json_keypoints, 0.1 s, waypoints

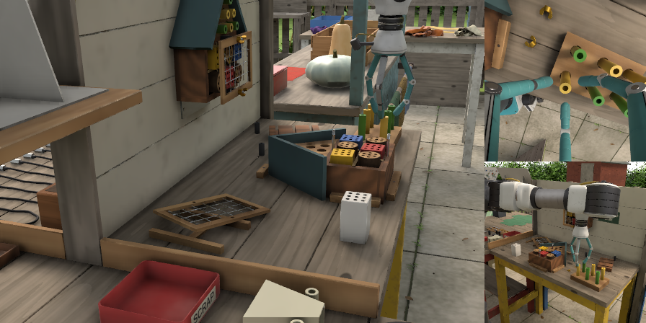R 252 -490 955, 0 0 -100, -59 -81 0, 43, tips 0 -28 199, 25 14 199, -24 14 199. Base. Camera 738 821 1310, -9 -94 -34, -99 10 -2
{"arm": {"points": [252.2, -490.3, 1074.8, 270.8, -464.8, 954.9, 233.9, -515.8, 954.8], "thumb": [0.0, -27.8, 199.4], "index": [24.7, 14.4, 199.0], "middle": [-23.6, 13.7, 199.5]}, "base": [0.0, 0.0, 0.000]}

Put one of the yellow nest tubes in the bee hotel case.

{"arm": {"points": [252.6, -489.7, 1055.1, 269.3, -467.5, 935.1, 236.3, -511.9, 935.1], "thumb": [0.0, -23.0, 199.5], "index": [21.7, 12.5, 199.0], "middle": [-19.7, 11.2, 199.5]}, "base": [0.0, -0.2, 0.000]}
